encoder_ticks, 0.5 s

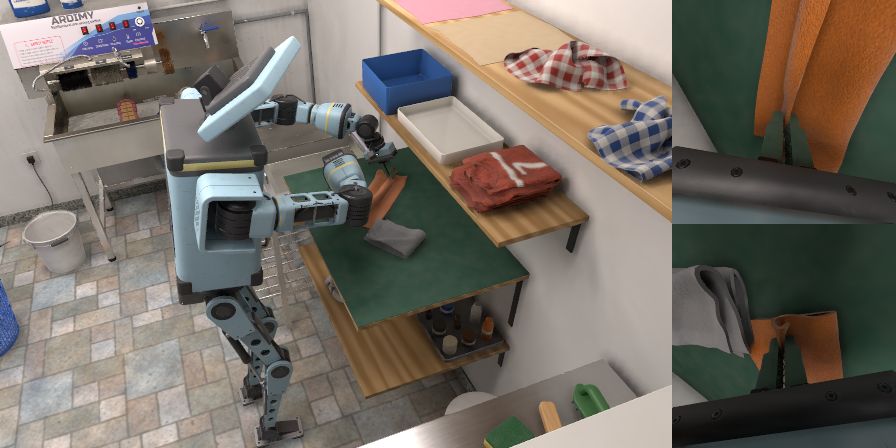R joints 84 -3 -97 83 58 -98 41, 430 36 919, 29 -28 -92, -67 62 -40, 4. L joints 79 36 -80 71 81 -56 -101, 615 217 917, 32 -31 -89, -65 61 -45, 5. Torso joints 509. Base. Camera -31 -1358 2092, 20 75 -64, 95 -30 -5
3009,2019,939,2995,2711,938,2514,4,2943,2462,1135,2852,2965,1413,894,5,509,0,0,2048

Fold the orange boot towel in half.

3017,1977,899,2990,2670,890,2555,39,2942,2481,1137,2875,2963,1411,899,34,509,0,0,2048
